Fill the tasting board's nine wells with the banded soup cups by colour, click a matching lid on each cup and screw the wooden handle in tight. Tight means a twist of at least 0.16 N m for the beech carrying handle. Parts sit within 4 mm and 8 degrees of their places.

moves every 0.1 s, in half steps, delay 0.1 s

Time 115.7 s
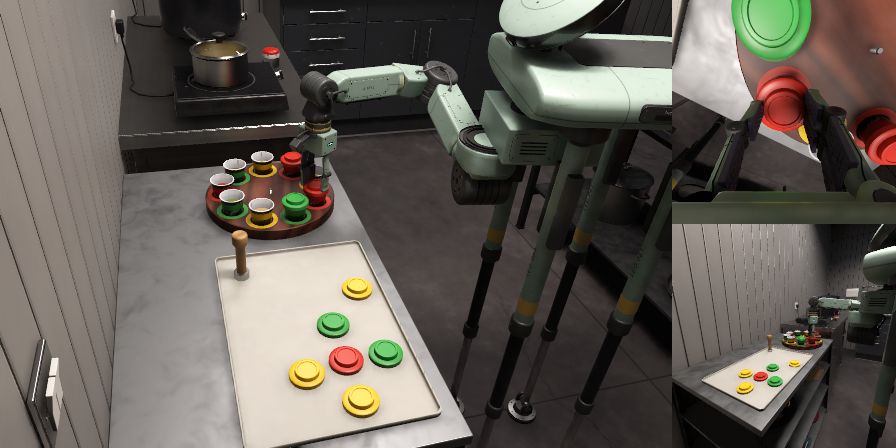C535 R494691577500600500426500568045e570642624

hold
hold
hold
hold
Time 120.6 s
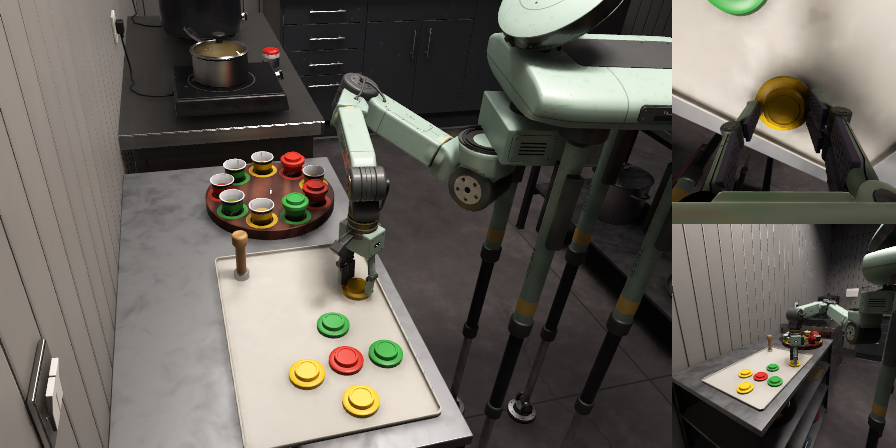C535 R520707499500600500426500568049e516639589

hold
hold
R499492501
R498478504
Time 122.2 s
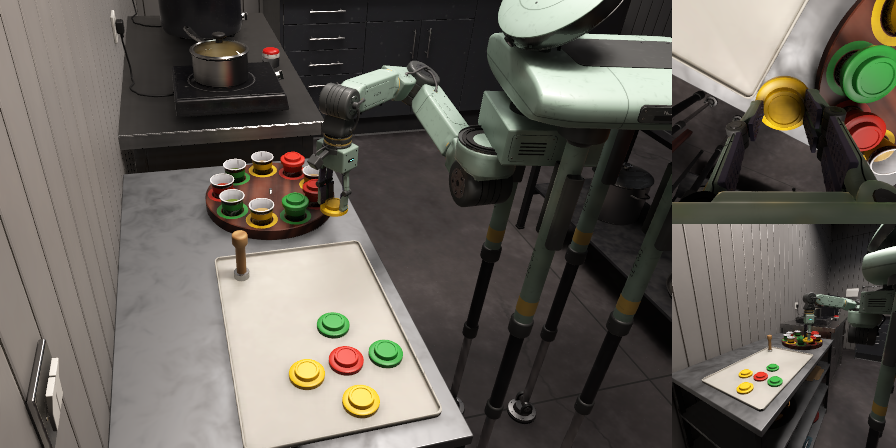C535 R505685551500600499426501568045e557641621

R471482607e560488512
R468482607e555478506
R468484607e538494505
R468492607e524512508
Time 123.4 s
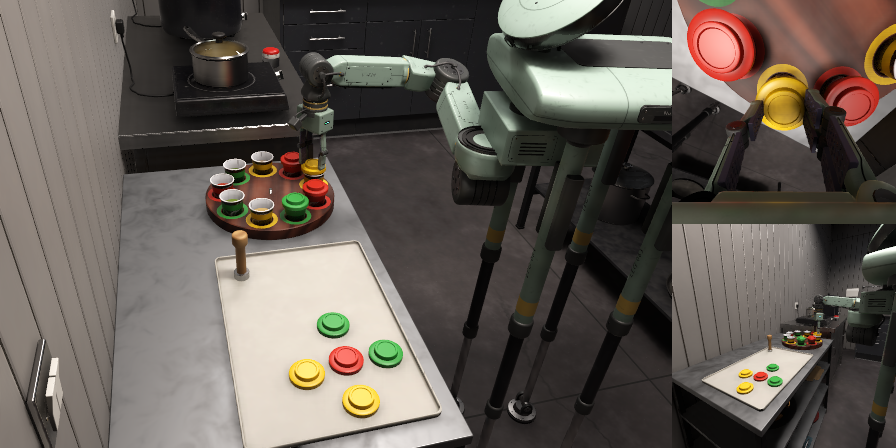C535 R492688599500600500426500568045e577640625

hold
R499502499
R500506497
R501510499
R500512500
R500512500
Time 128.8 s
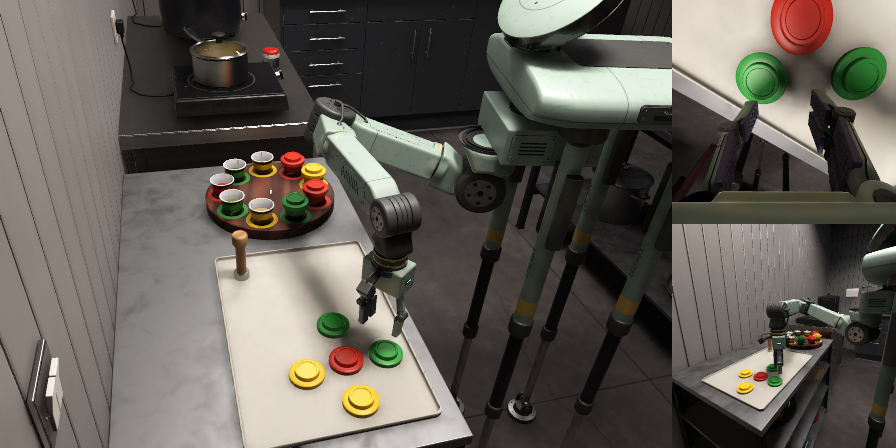C535 R531699458500600501421500562057e501637543

R503512480
hold
hold
R499500501
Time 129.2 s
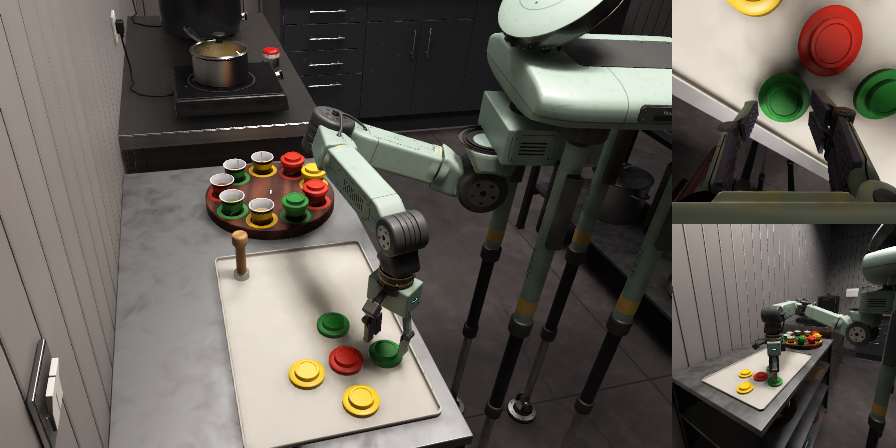C535 R532702452500600500421500561057e500638536

R500500500500498500500
R500502500
R500510500
R501520501
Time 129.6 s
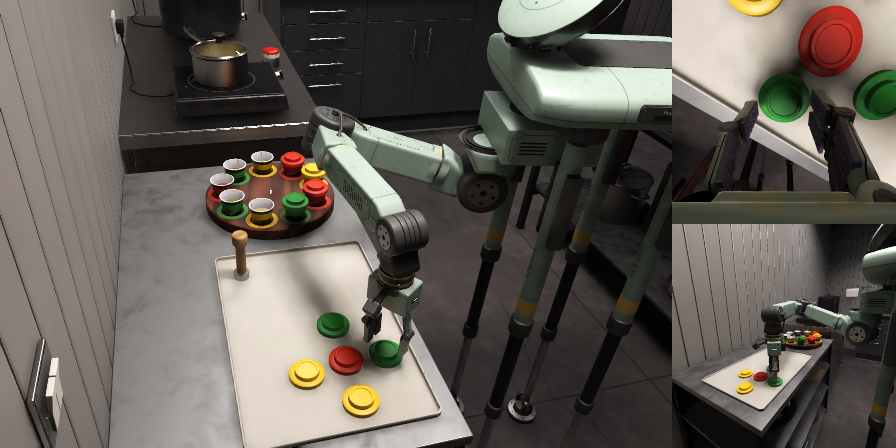C535 R532702452500600500421500561057e500638536

R501524501
R500520500
R500510500
hold
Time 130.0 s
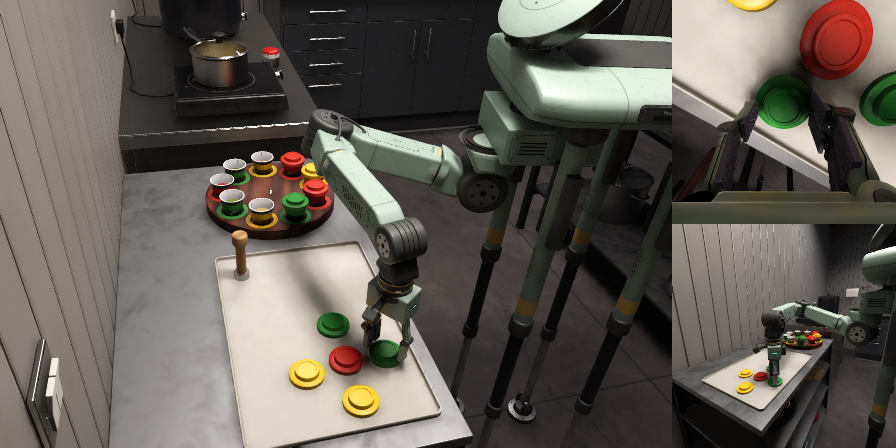C535 R532706452500600500421500561057e500640536

hold
R500500500500500500482
hold
hold
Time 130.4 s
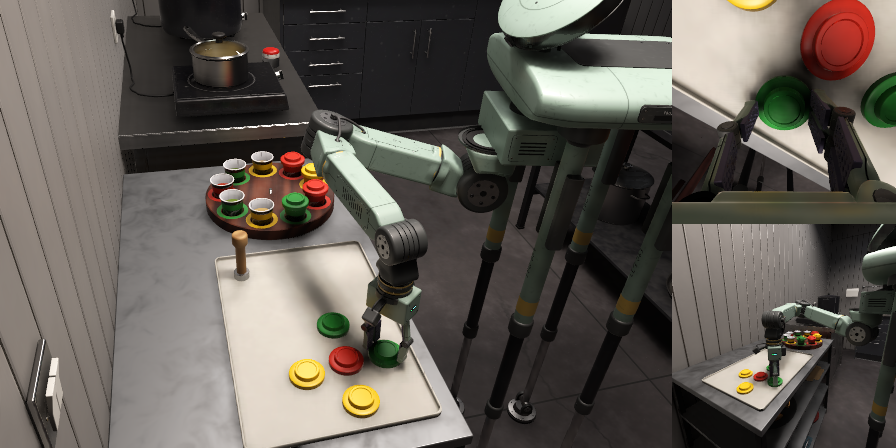C535 R532707452500600500420500561055e500640536

hold
hold
hold
R499498501
R496488504
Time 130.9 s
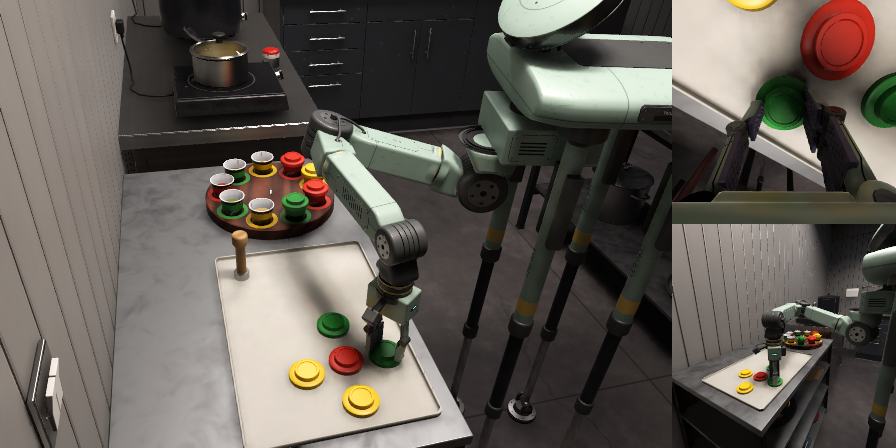C535 R532707452500600500420500561045e500640536

R491478514
R476474539
R460474565
R448474582
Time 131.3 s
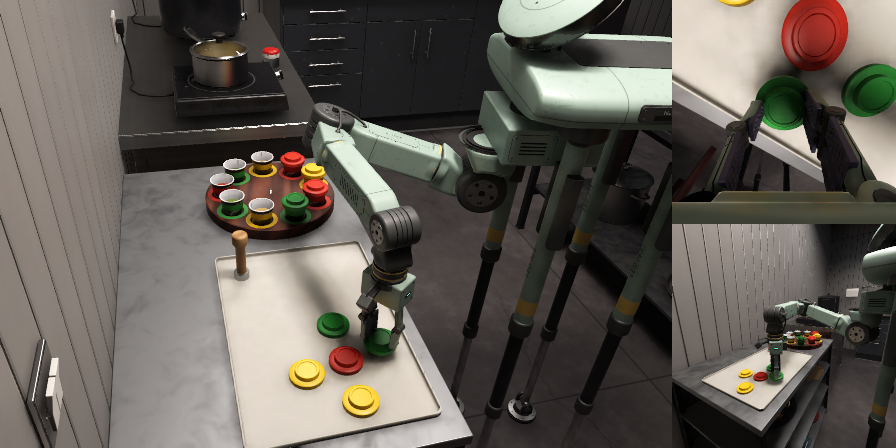C535 R529702458500600500420500561045e500638541

R442476590500498500500
R442480593
R442482593503498500500e528514600
R440482594
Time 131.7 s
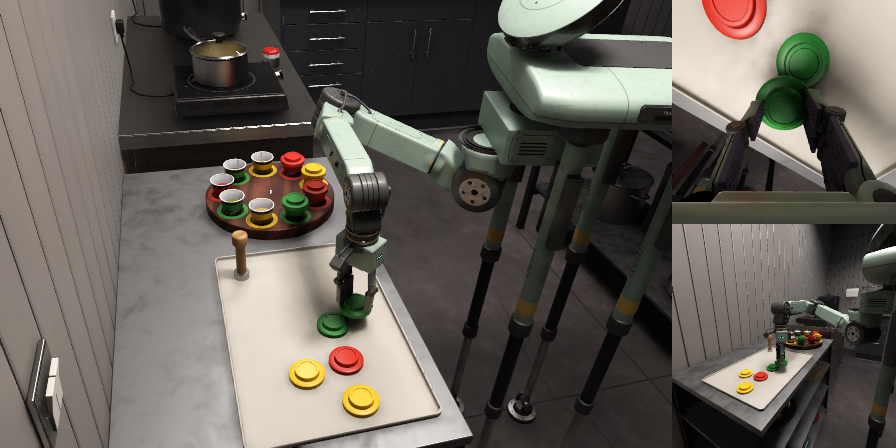C535 R516697478500600499420501560045e504639565

R442482593
R440480594501498501500
R441482592
R441482592
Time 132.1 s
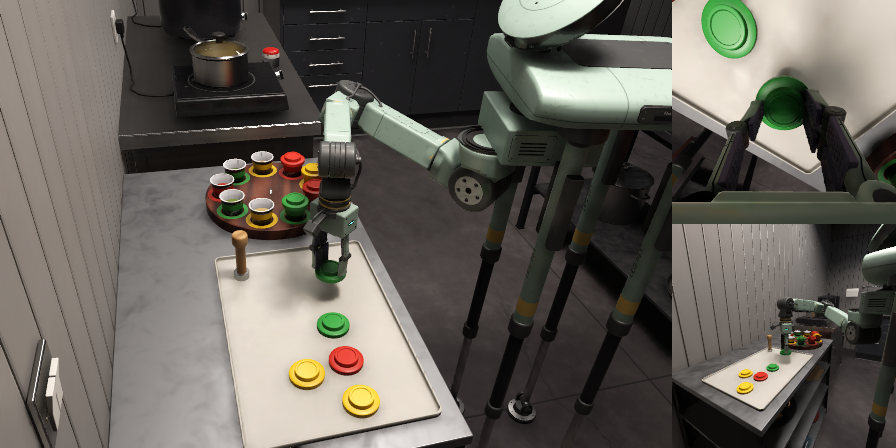C535 R503693499500600499419500559045e513642586

R441482592501498499500
R440482594e555482555
R439482596e554478548
R439480596501498501500
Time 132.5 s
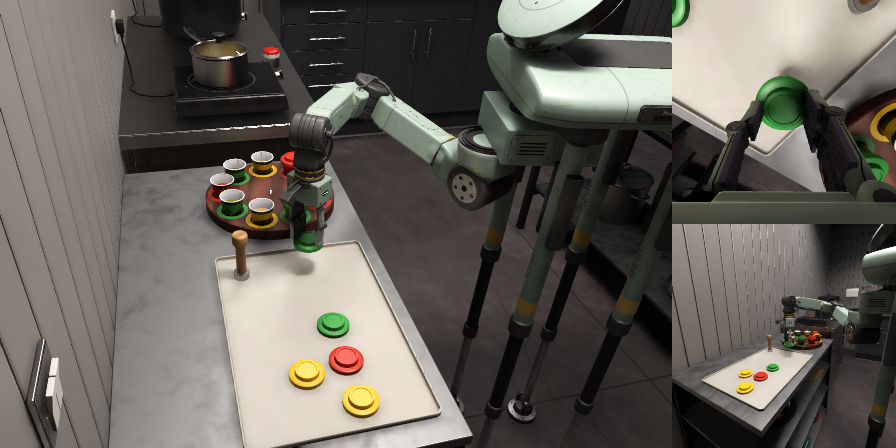C535 R490689519501600500419501558045e524643600

R440480594
R440482594e537484525
R441482592e536470518
R441480592501498501500
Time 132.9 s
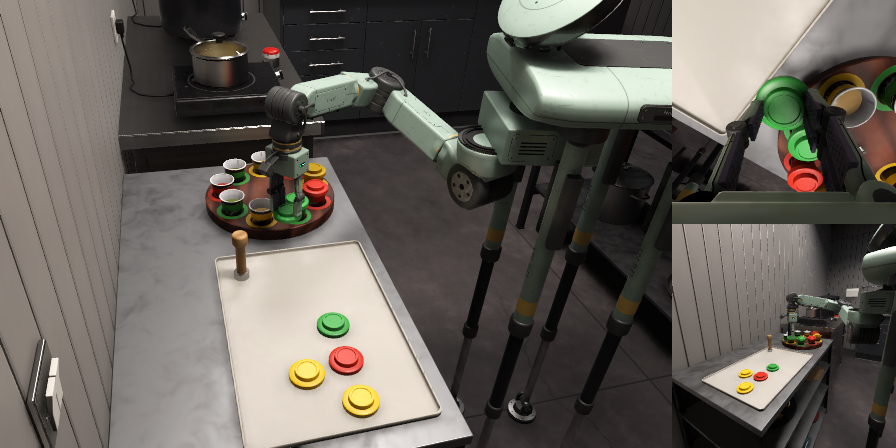C535 R477684540501600499418501557045e533641608

R441480592
R440482594
R442482593501498501500
R441482592
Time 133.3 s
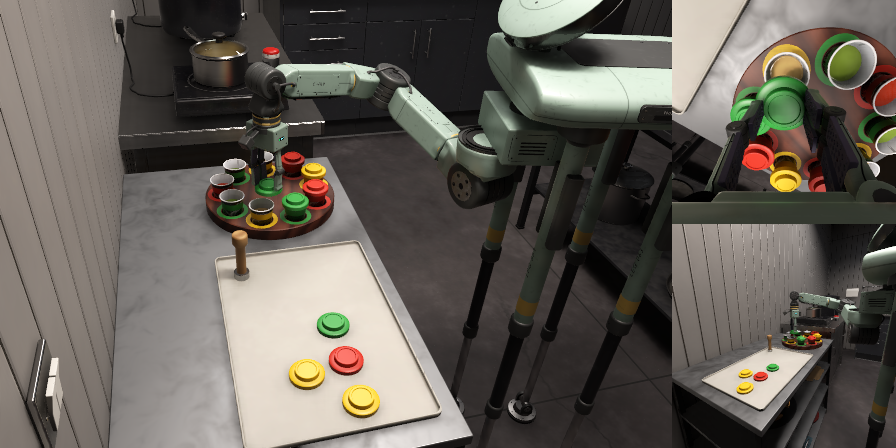C535 R464680561501600499417501556045e537639610

R441484592
R438484594501498501500
R438486594
R439498590
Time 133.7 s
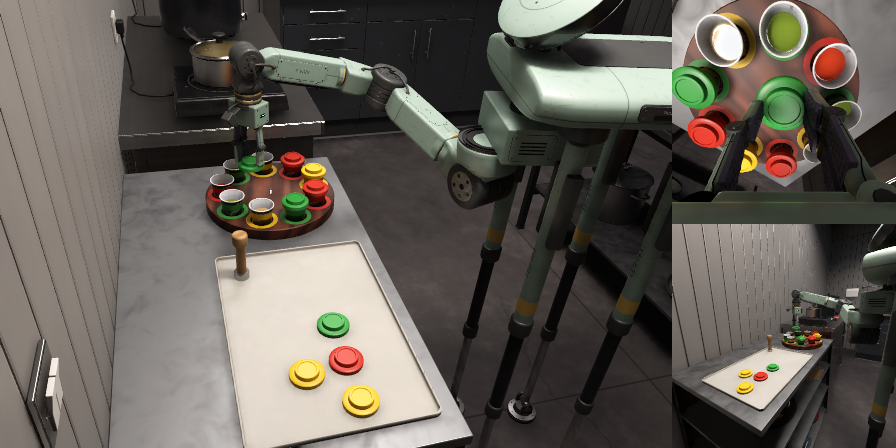C535 R451676582501600499416501555045e535639608

R442514587
R451536573503498503500
R463550554
R478548529503498500500
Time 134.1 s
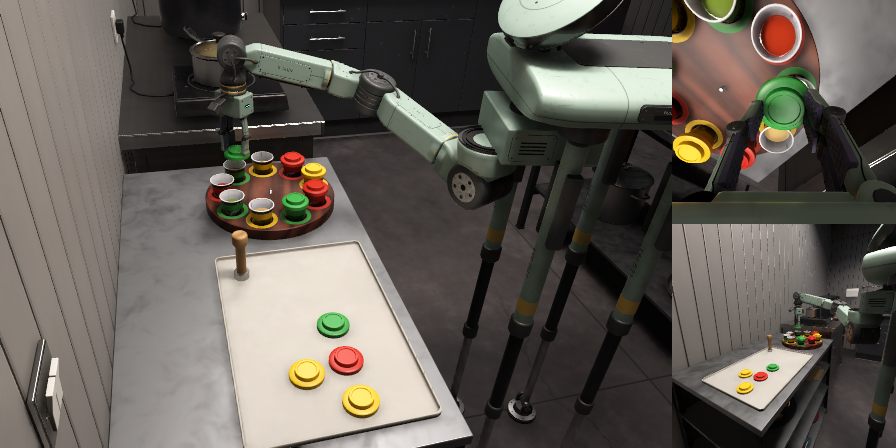C535 R440681600500600499416501554045e528641603

R488538508
R496520498
hold
hold
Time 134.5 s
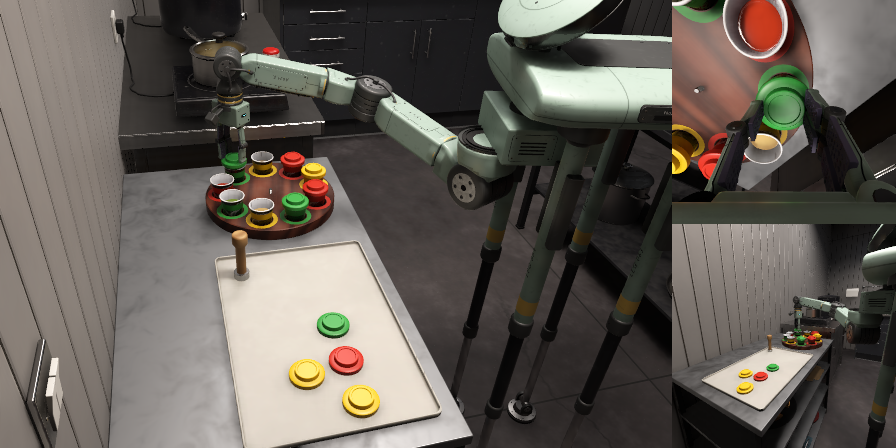C535 R438687603500600500416500554045e526645603

hold
R500502500
R500508500
R500512500
R500512500
R501510499
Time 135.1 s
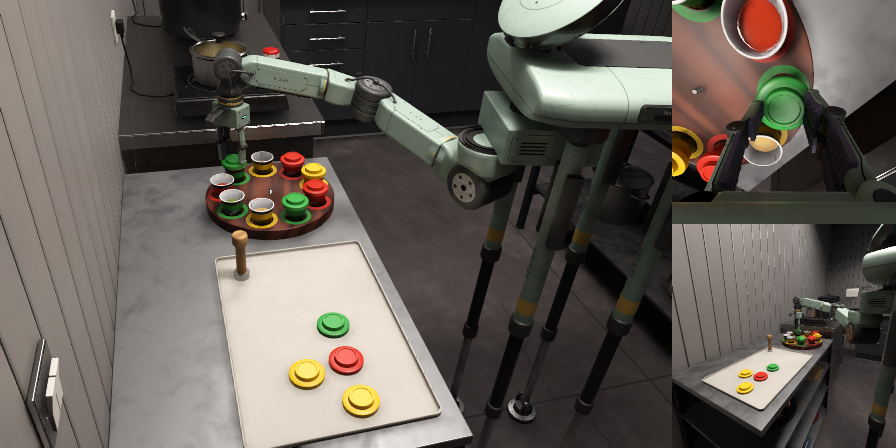C535 R438689603500600500416500554045e526646603

R501510499
R500512500
R500512500
R500516500
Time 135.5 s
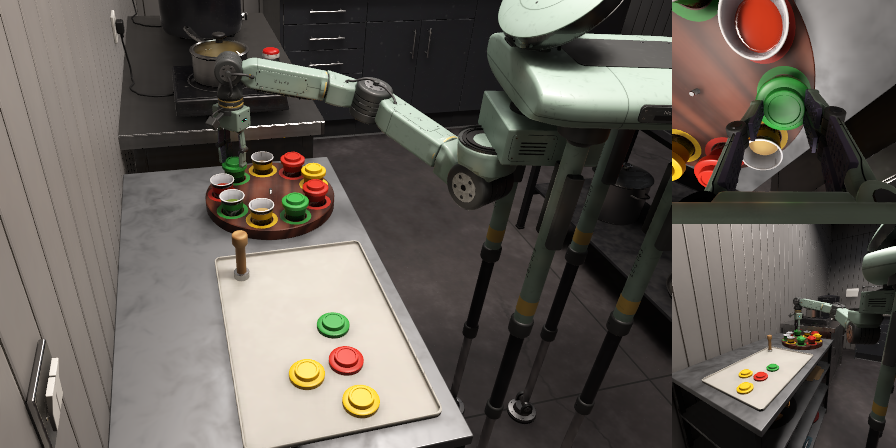C535 R438690602500600500416500554045e527647604

R500522500
R500524500
R500528500499500499500
R499532501
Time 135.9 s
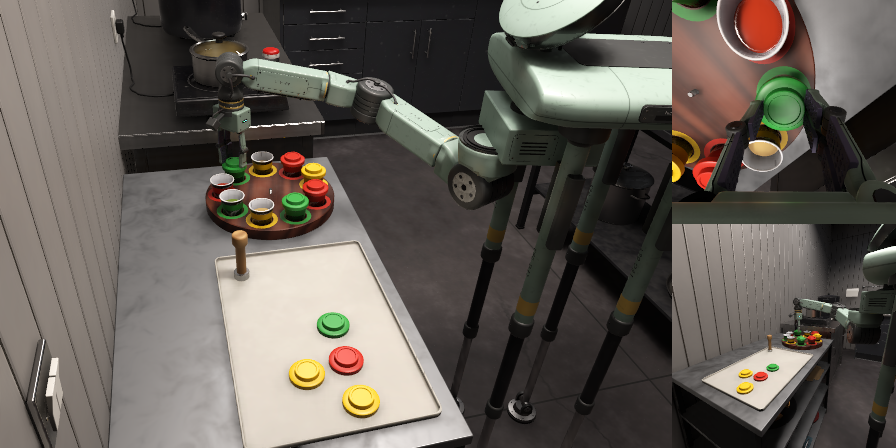C535 R438691602499600500416499554045e527647604

R499538501
R497504500500500500500
R499504501
hold
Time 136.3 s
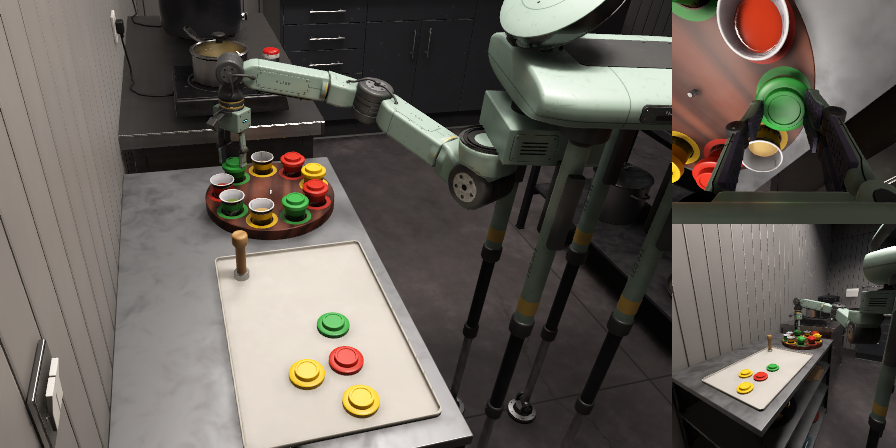C535 R438691602499600500416499554045e527647604

R500504500500500500500
hold
hold
R500500500
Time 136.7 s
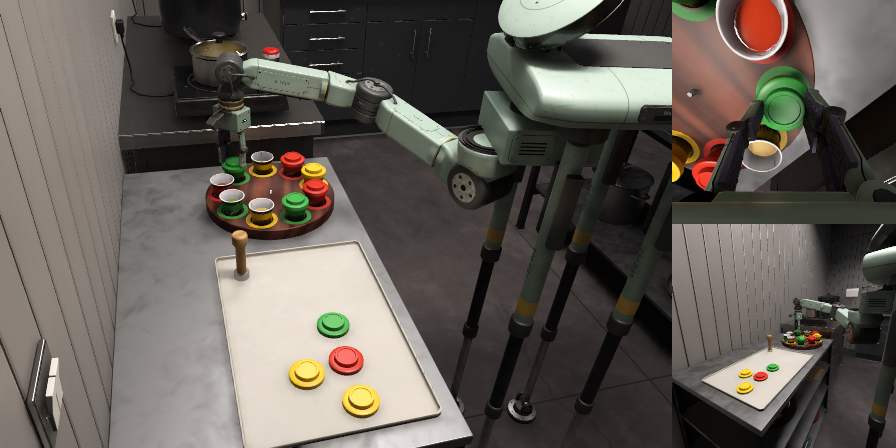C535 R438691603499600500416500554045e527647604

hold
hold
hold
R500500500500500500512
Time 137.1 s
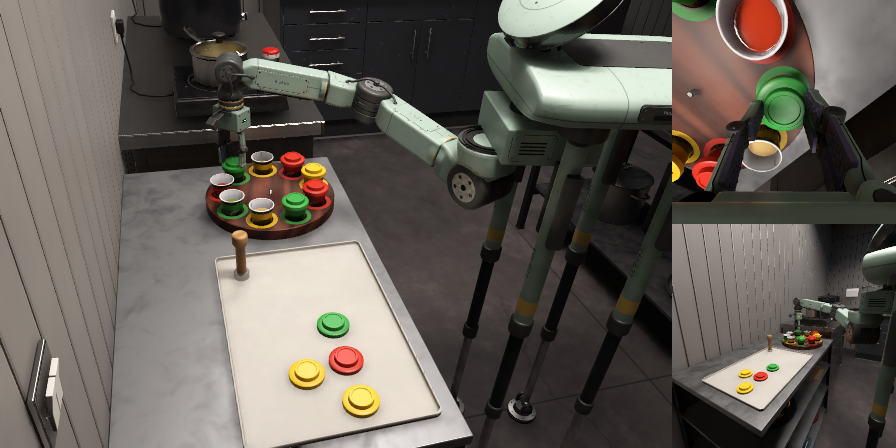C535 R438691603499600500416500554045e527647604

hold
hold
hold
hold
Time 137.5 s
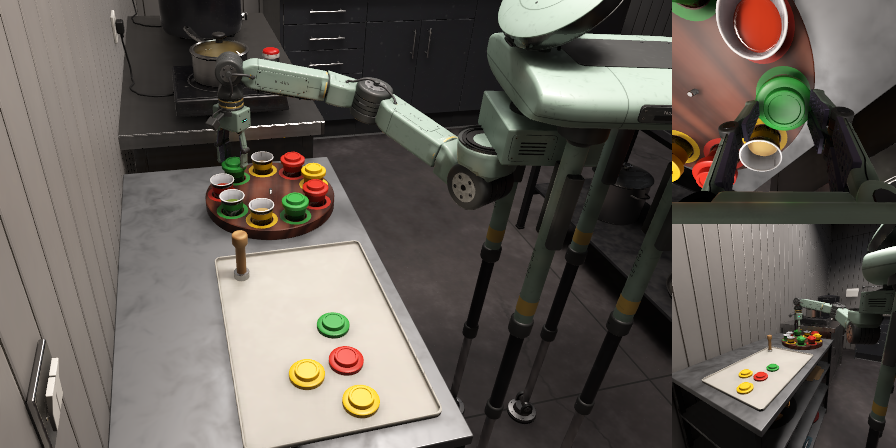C535 R438691603499600500416500554057e527647604

R500490500
R502476496
R509456480
R518444464
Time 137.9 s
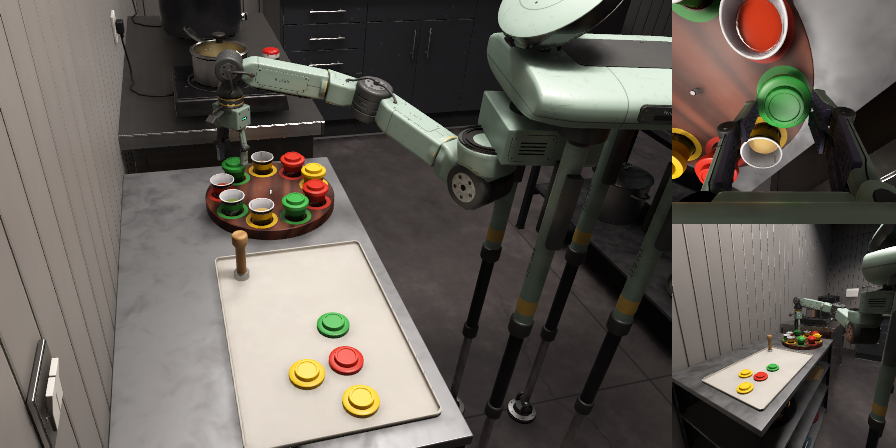C535 R438688602499600500416500554057e527646604

R529446440500498500500
R536462419
R541482406499498499500
R546498400499496499500
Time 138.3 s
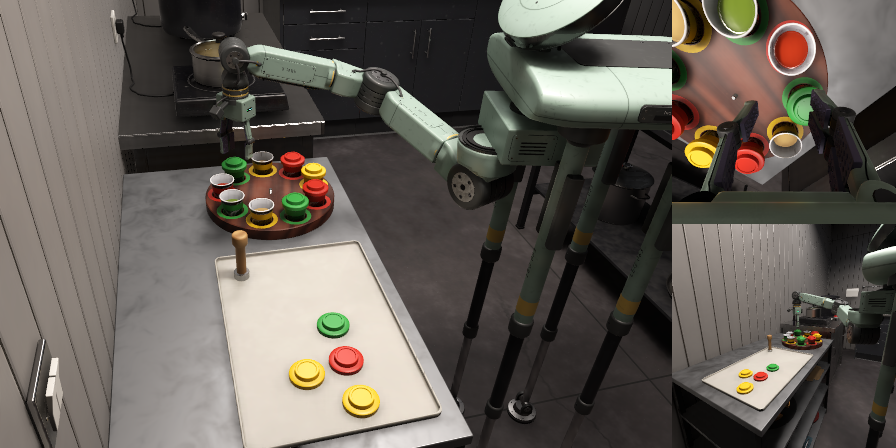C535 R444678590499600500415499553057e530640605

R546506400
R546510400499498499500
R547512398499496499500
R547514398
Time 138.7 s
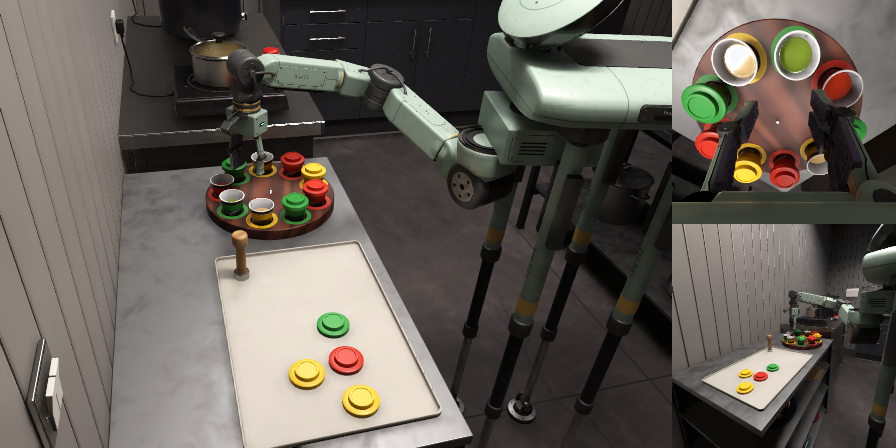C535 R454678568499600500414499551057e533639606

R544514401499498499500
R544514398499498499500
R546512400499496499500
R544512401
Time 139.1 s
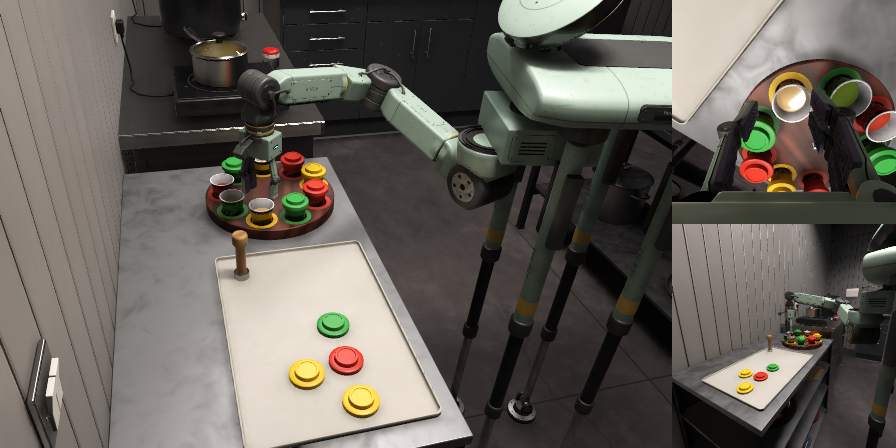C535 R464681546499600501413499549057e530638604

R544512401
R545512402499498499500
R547512398499496499500
R547512398
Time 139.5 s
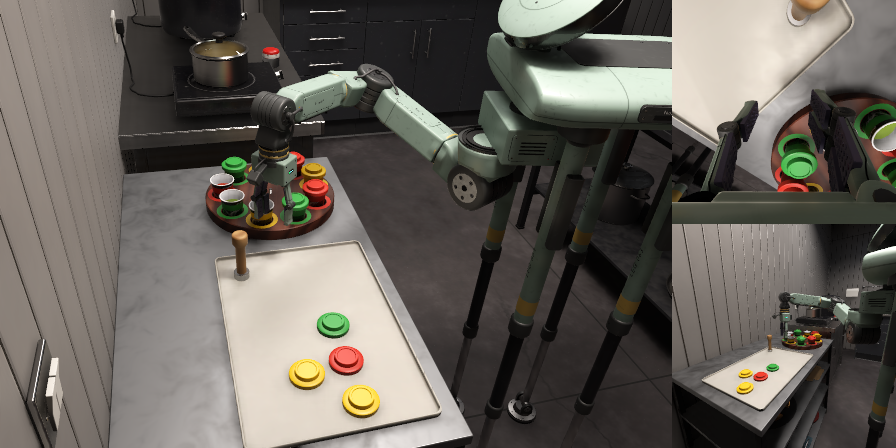C535 R473684524500600501412499548057e524636597

R544512401497498500500
R544514401499496501500
R545514402500496500500
R544512404e461500432
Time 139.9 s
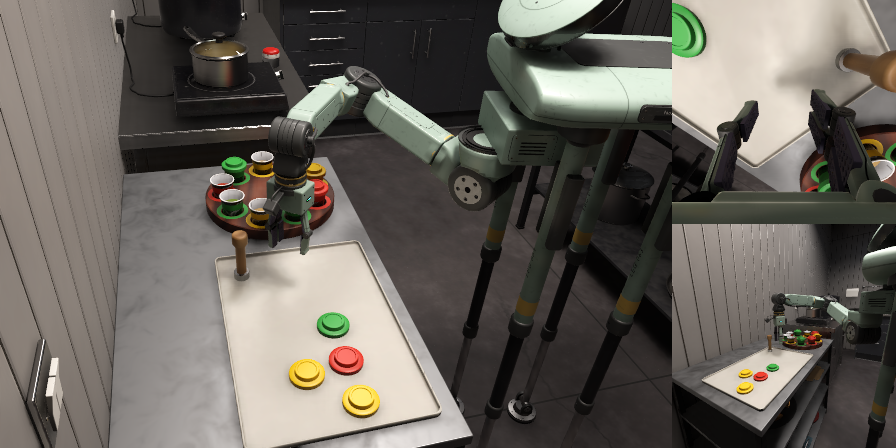C535 R484687502499600500411499545057e516634586

R545510402499498499500
R546512400497496500500
R544512401
R544512401500498500500
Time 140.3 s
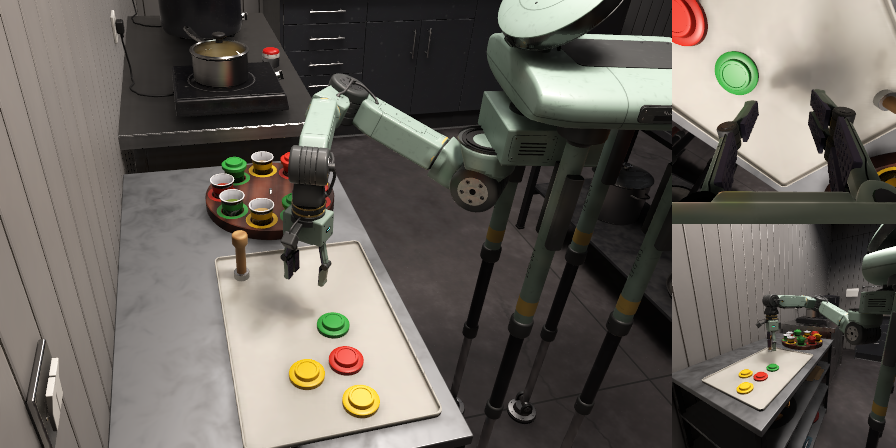C535 R494689480500600500410500544057e508633569

R546512400500496500500
R545512402
R546512400497498500500
R543512402497498500500
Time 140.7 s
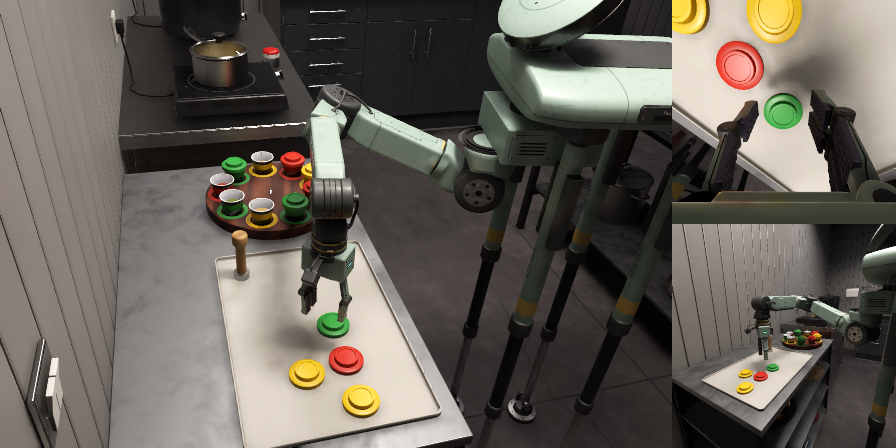C535 R504692458500600501409499542057e503632548

R546514400
R545518402500496500500
R541522409
R538528418499498501500
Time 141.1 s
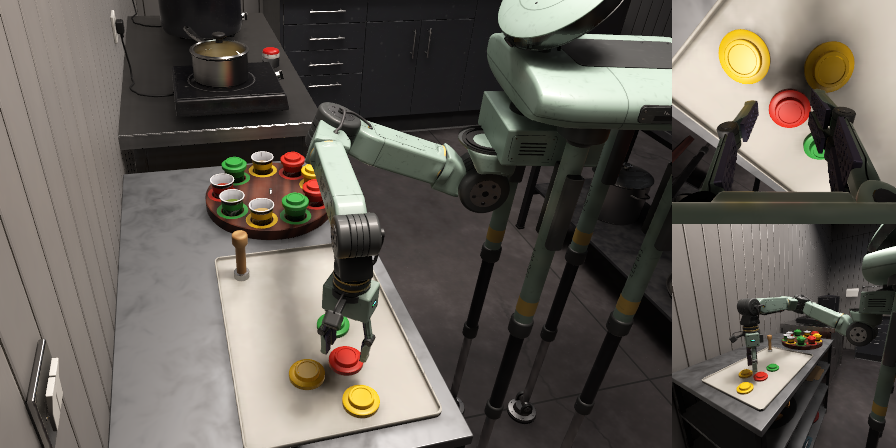C535 R513695436500600501408500540057e503633526

R526528446497498500500
R514526471497498500500
R502514490
hold
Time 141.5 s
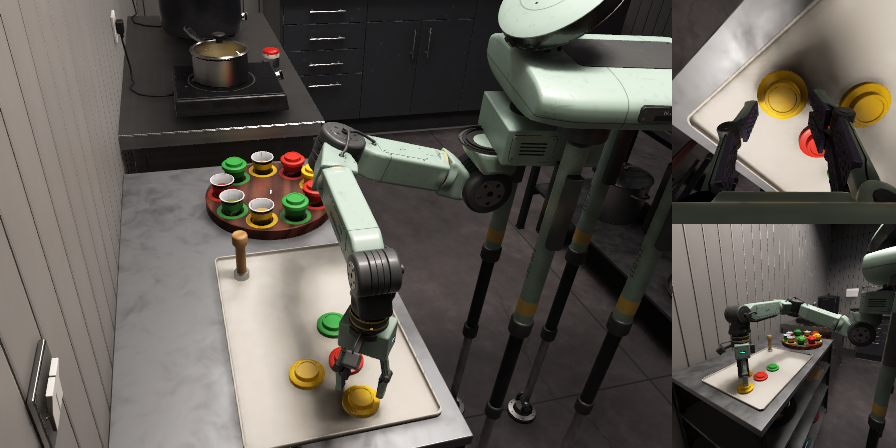C535 R519701423500600500408500539057e505637512

R500500500
hold
R499502501
R499510501
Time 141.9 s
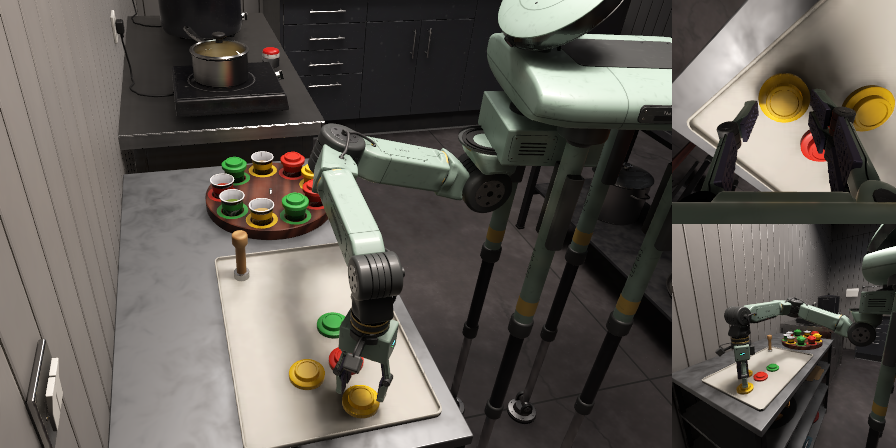C535 R519702423500600500408500538057e505637512

R499518501
R500522500
R500522500
R500514500
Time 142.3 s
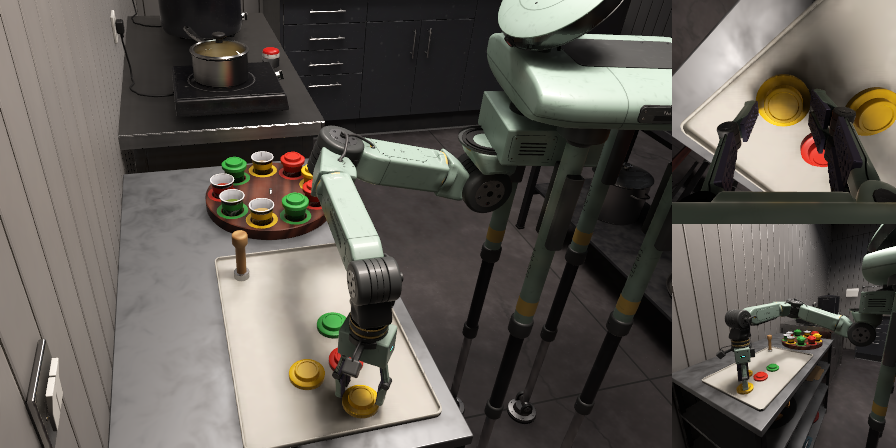C535 R519705423500600500408500538057e504638512

hold
hold
R500500500500500500482
hold
